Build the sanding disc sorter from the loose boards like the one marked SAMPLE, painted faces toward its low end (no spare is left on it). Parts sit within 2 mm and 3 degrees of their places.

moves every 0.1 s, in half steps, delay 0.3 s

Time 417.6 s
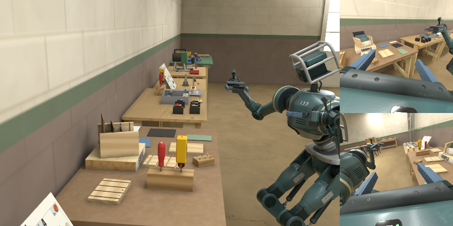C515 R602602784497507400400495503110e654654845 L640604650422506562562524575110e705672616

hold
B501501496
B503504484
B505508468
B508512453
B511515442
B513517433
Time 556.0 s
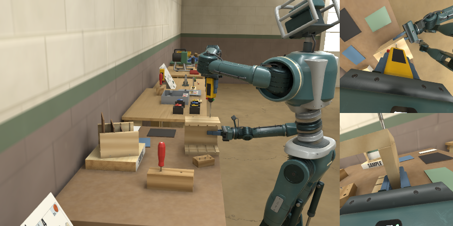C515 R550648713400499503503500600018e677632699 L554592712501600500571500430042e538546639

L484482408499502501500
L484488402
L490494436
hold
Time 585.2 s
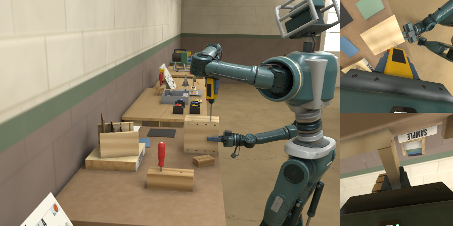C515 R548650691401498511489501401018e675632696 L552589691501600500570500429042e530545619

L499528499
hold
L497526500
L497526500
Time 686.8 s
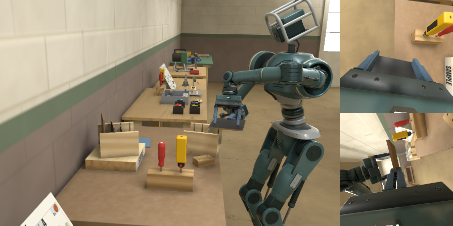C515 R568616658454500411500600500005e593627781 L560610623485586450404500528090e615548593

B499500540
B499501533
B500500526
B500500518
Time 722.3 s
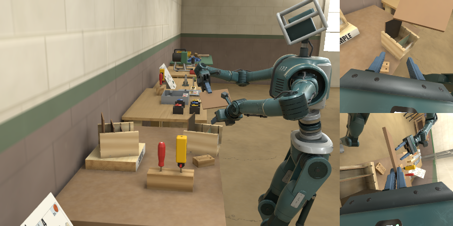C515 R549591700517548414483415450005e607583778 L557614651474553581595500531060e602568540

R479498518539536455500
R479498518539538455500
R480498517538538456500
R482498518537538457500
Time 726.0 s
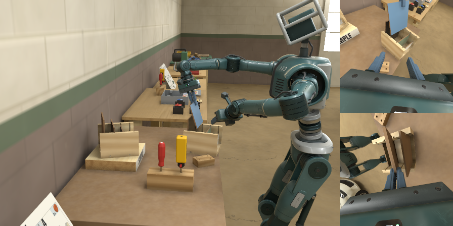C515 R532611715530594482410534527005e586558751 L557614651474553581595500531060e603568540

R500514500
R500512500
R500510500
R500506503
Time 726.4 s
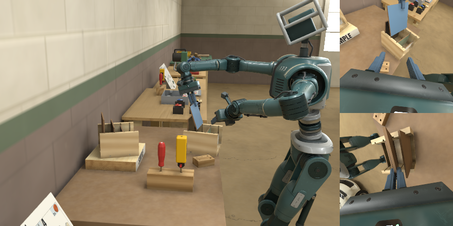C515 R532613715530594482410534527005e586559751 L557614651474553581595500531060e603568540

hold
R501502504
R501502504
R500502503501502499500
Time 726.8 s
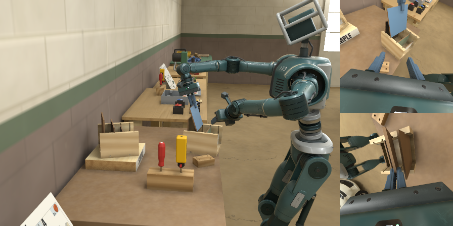C515 R532615715530594482410534527005e586560751 L557614651474553581595500531060e603568540

R500504500504500499500
R499504499
R497504500503500500500
R496502501
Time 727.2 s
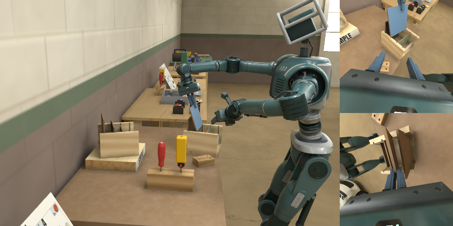C515 R532615716530594481410534528005e586560751 L557614651474553581595500531060e603568540

R494502503
R497502500503498506500
R503498500506500511500
R511496497506500520500
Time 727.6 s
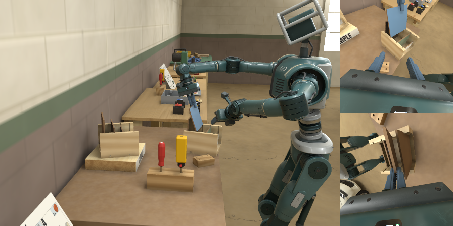C515 R531615715531594483410534528005e585561750 L557614651474553581595500531060e603568540

R518496496507500527500e527474558
R523496494509500528500e530472555
R523498494507500527500e527480547
R521502496506500523500e523486537
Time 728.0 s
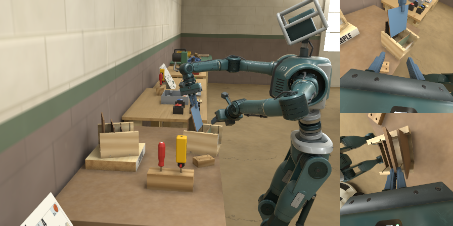C515 R533615715522596486408525529005e587559754 L557614651474553581595500531060e603568540

R518506496504500518500
R516508496504500516500
R513506496503500511500
R508502497503500506500
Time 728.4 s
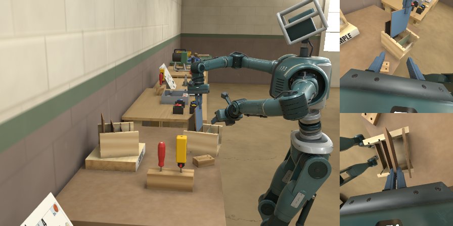C515 R538615713505599491405507530005e593555764 L557614651474553581595500531060e602568540

hold
hold
hold
R500510500
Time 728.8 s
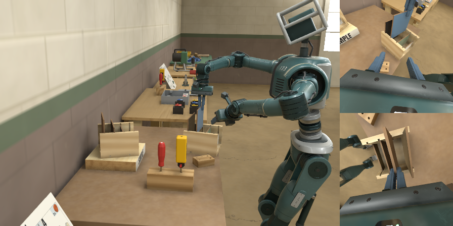C515 R540616712497600493405499530005e596554768 L557614651474553581595500531060e602568540

R501522499
R501540499
R501552499
R500558500
R500558500e496526496
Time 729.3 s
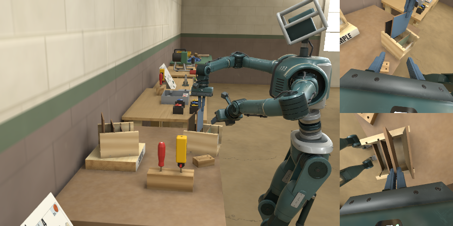C515 R540619712497600493405499530005e595555768 L557614651474553581595500531060e602568540

R501552499e496522496
R501546499e494520497
R501534499e496514496
R501524501500500497500
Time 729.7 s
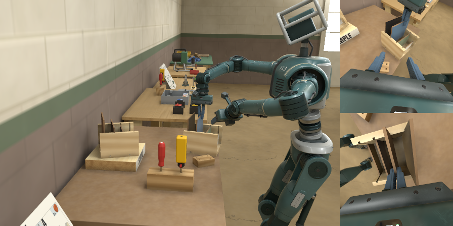C515 R540630712497600494405499530005e594561767 L557614651474553581595500531060e602568540

R501514501
R503508500
R501504499
R501504499499500499500
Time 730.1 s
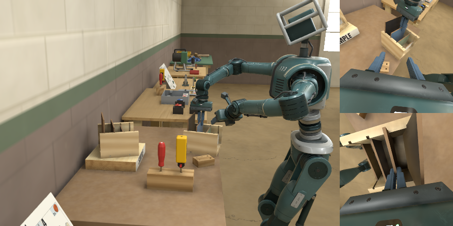C515 R540638712498600494404500530005e594564766 L557614651474553581595500531060e603569540

hold
hold
R500500500500500500500
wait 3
R500502500500500500517 L489494494493496496510
R501504499499500499500 L473488487487488490500
R500502500 L448476476479476485500
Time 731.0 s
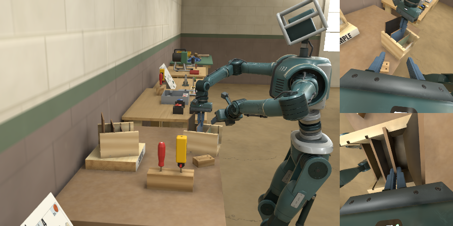C515 R540639712498600494405500530005e594564766 L557614651474553581595500531060e603569540

R500496500500500500500 L428468468473466482500
R499488501 L415458464477460489500
R500476503 L409454464487456499500
R500450503 L409452464503454511500
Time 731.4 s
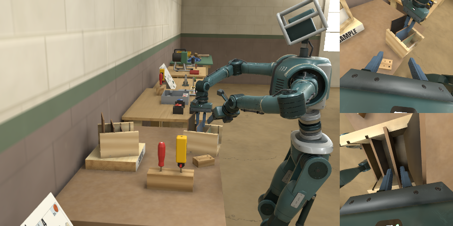C515 R540639712498600493404500530022e594565766 L551612649471562573592497539070e600567541

R501426501 L414452465513456518500
R503412503 L433462473516466518500
R506412508496502501500e516454516 L456474485513476516500
R517434528480506503500e545476554 L477486492509488508500e501496499
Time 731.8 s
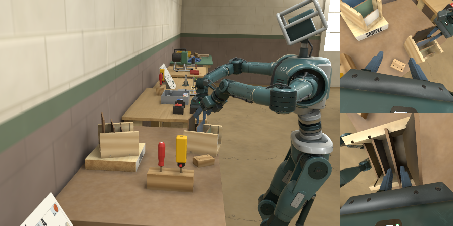C515 R540634713498600494405500530022e594562767 L532602642452568555575500566070e594564545

R534466551463510506540 L494494497503496503500
R545490571452518509540
R550500580448524510540
R550504583451528513535
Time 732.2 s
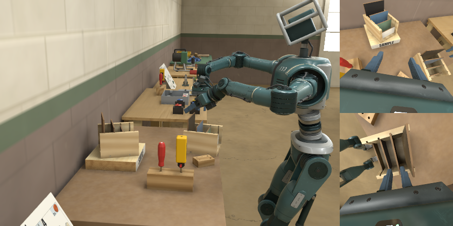C515 R542616715496599488405500531022e599555772 L522596637436558551562500579070e595565544

R548504588455532514500
R547502592463538517500
R546502596469542523500
R544504597475544528500
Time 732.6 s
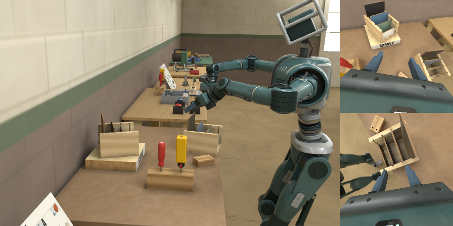C515 R552615731483588456411506545053e626563793 L522596638436557550561500579070e595564544

R543502596479546533500
R534500579485538527500
R524500561490526521500
R511502531496514513500
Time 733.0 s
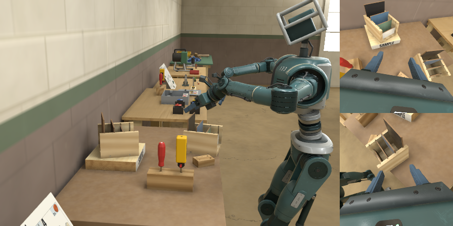C515 R562616751454570446427505568070e659566800 L522596638436557550562500579070e595564544

R503502511
hold
hold
hold
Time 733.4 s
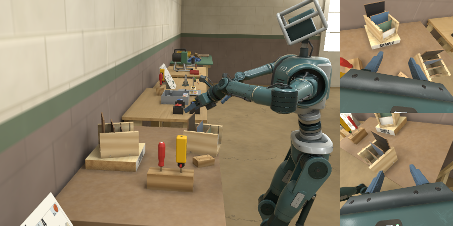C515 R568616764433557453442500582070e676563797 L522596638436557550562500579070e595564544

hold
hold
hold
hold
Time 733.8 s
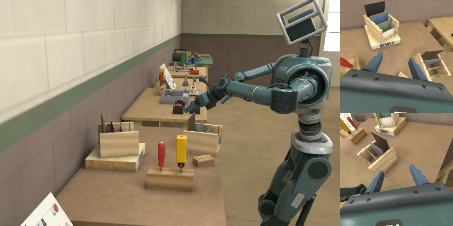C515 R568616764433557453442500582070e677563797 L522596638436558550561500579070e595564544

hold
hold
hold
hold
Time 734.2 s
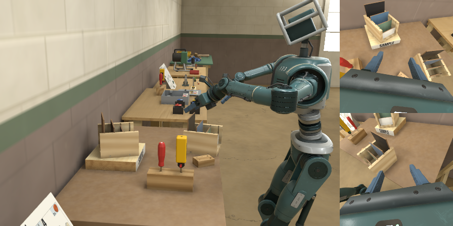C515 R568616764433557453442500582070e676563797 L522596638436557550561500579070e595564544

done
